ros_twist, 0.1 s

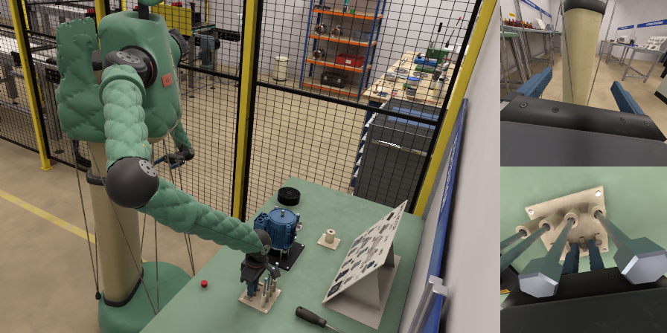R 589 -469 27, 0 0 -100, -34 -94 0, 18. L -27 353 -4, -38 -92 4, -92 37 -10, 110. Base. Camera 656 -1449 1036, -10 88 -47, 99 15 7

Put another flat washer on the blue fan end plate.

right_twist: {linear: {x: 0.003, y: 0.001, z: -0.001}, angular: {x: 0.04, y: -0.06, z: 0.00}}
right_gripper: {position: 0.009}
left_twist: {linear: {x: 0.000, y: 0.000, z: 0.000}, angular: {x: 0.00, y: 0.00, z: 0.00}}
left_gripper: {position: 0.110}
cmd_vel: {linear: {x: 0.000, y: 0.000}, angular: {z: 0.00}}
